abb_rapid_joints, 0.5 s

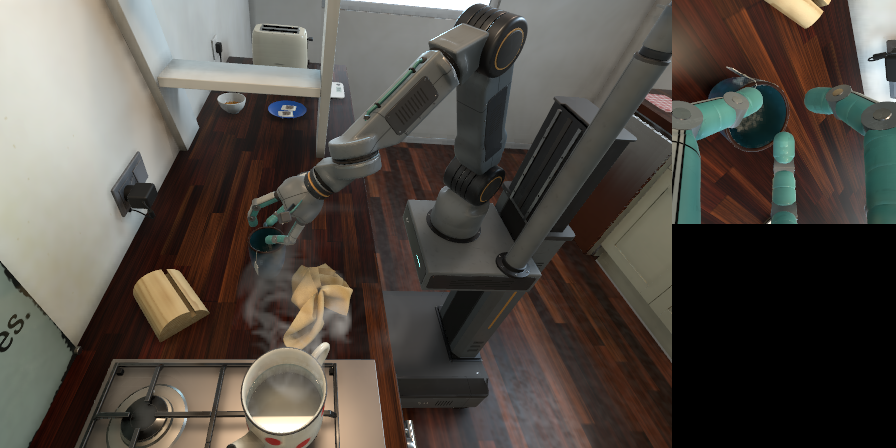R joints -33 19 107 -61 34 120, 589 229 1086, 65 -4 -76, 43 -80 41, 37, tips 0 -27 147, 23 13 146, -23 13 146. Torso joints 511. Camera 508 759 1604, -9 -72 -69, -100 4 9
MoveAbsJ [-33.1,19.1,107.4,-60.8,34.2,119.6], vmax, fine, tool0;
g_MoveTo 37.0;
Set_thumb [0.0,-27.0,146.7];
Set_index [23.0,13.1,146.3];
Set_middle [-22.6,13.0,146.1];
Set_torso [510.9];

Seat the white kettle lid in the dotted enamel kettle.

MoveAbsJ [-25.2,12.3,118.7,-57.5,25.2,117.0], vmax, fine, tool0;
g_MoveTo 39.4;
Set_thumb [0.0,-27.8,146.7];
Set_index [24.7,13.9,146.3];
Set_middle [-24.1,14.0,146.1];
